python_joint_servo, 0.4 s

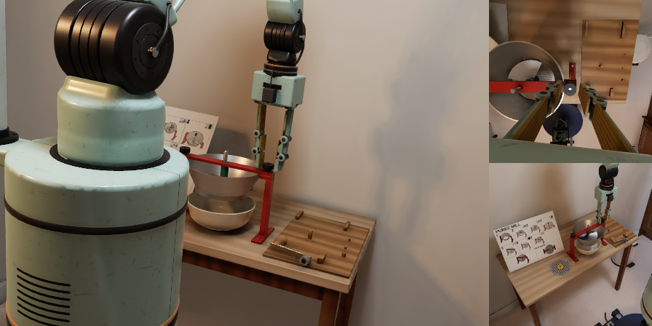R joints 9 41 123 0 16 -1, 655 -94 215, 0 0 -100, -13 -99 0, 44. Torso joints 275. Camera -732 -500 623, 91 31 -28, 35 -93 11
arm.servo_j([0.149, 0.720, 2.149, -0.001, 0.273, -0.014])
arm.gripper.move(0.044)
torso.move(0.275)

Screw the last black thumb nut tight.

arm.servo_j([0.148, 0.719, 2.149, 0.000, 0.273, -0.682])
